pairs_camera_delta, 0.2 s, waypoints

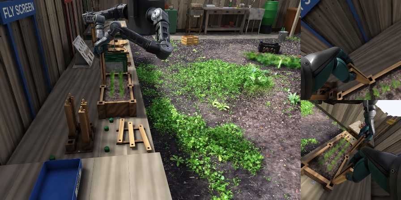R -370 -407 1662, -3 88 47, 18 46 -87, 22, tips 15 27 124, 23 64 126, 6 64 125, -10 43 55. L -330 -295 1442, -2 88 47, 99 -6 14, 22, tips 15 -26 124, 23 -62 126, 6 -64 125, -11 -43 56. Base. Camera 1481, 2 -88 -47

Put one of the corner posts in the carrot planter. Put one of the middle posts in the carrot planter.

R: position x=-2 y=+4 z=+6 rotation rx=+0.3 ry=+1.5 rz=+0.4 grip=-15 thumb thumb_x=+3 thumb_y=+28 thumb_z=-10 index index_x=-2 index_y=-17 index_z=-6 middle middle_x=+0 middle_y=-12 middle_z=-6 ring ring_x=+0 ring_y=+0 ring_z=+0 | L: position x=-6 y=+4 z=+6 rotation rx=+0.7 ry=-0.4 rz=-0.2 grip=-15 thumb thumb_x=+4 thumb_y=-29 thumb_z=-10 index index_x=-3 index_y=+18 index_z=-7 middle middle_x=-1 middle_y=+11 middle_z=-5 ring ring_x=+0 ring_y=+0 ring_z=+0 | base forward=+0 left=+0 turn_left=+0.0
